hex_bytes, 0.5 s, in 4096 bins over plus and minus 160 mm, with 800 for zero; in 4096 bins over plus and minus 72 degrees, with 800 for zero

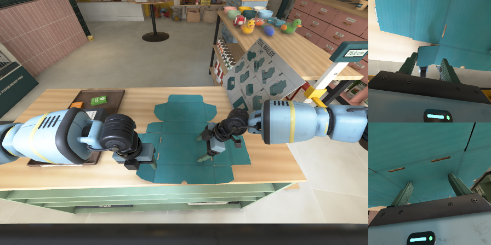R 66 521 289, -51 86 1, -1 0 -100, 90. L -141 480 197, 9 100 1, 100 -9 -3, 61. Base. Head 0 50. Camera 539, 0 77 64, 100 0 0

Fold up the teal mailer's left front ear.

8008008008008008002DC7F669E95D79B805803746800800800800800
